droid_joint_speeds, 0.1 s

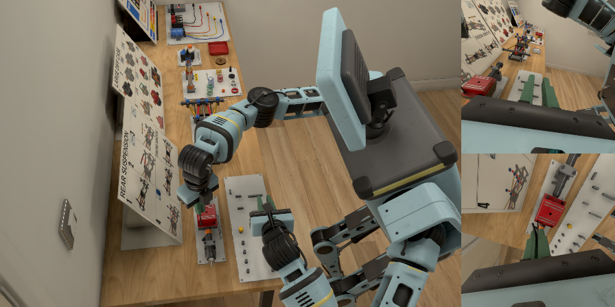R joints 131 -7 -90 46 -82 96 -72, 604 41 156, 0 0 -100, -82 -57 0, 2. L joints 79 51 -45 126 -68 47 -36, 419 57 188, 1 -96 -28, -100 -1 -1, 16. Torso joints 348. Base. Camera 603 755 1147, -8 -68 -73, -99 12 0

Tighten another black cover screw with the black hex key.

[-0.03, 0.00, 0.06, 0.00, -0.07, 0.03, -2.09, 1.00, 0.00, 0.00, 0.00, 0.00, 0.01, 0.00, -0.01, 0.85, 0.000, 0.000, 0.000, 0.00]
